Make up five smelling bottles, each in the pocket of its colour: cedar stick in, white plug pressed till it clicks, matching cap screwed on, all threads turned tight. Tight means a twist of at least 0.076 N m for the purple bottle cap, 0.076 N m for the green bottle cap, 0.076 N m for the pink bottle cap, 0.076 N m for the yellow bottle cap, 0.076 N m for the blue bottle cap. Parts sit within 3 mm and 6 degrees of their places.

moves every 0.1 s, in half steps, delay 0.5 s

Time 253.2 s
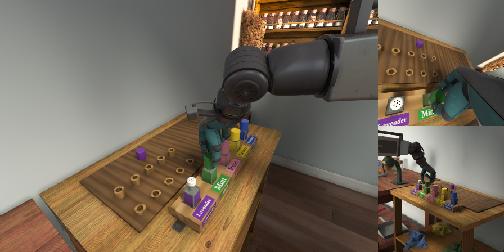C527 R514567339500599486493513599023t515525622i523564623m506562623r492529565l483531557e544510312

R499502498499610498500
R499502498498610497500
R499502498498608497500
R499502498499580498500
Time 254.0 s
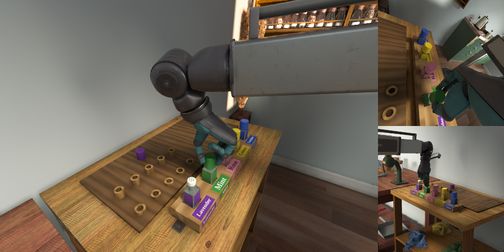C527 R515567338486599501599514499023t515525622i523564623m506562623r492529565l483531557e518511327

Rt500506499i500498500m500496499r500500499l500500501
R500502503500498500500t501500500i500501500m500501500r500500501l501500500
Rt500499500r499500500l501500500
Ri500501500r500500499l501500500
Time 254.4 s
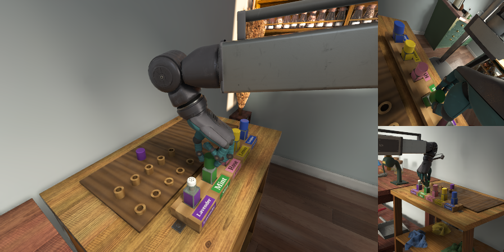C527 R515567337487599503597513482023t515525622i523564623m506562623r492529565l483531557e517511330

R500500503498496501500t500499500m500501500r500500499l499500500
R500500503498492501500t500498500i500502500m500502500l499500500
R500500503500466500500t500495500i500506500m500506500r500500501l500500502
R499500506500424500500t500493500i500510500m500512500r499501505l500499505
R497500507500398500500t500495500r499501506l500501510
R499500506500390500500t500499500l500500506
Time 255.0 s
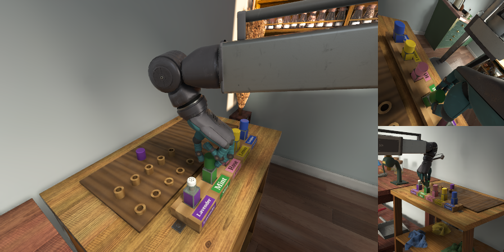C527 R515567338487599503598514483026t515523622i523565623m506563623r492528565l484531557e517511330

R498500504498388501500t500502500r500501503
R498500504500388503500r500501503l500500505
R498500504501388502500r500501503
R500500503501388502500r500501503
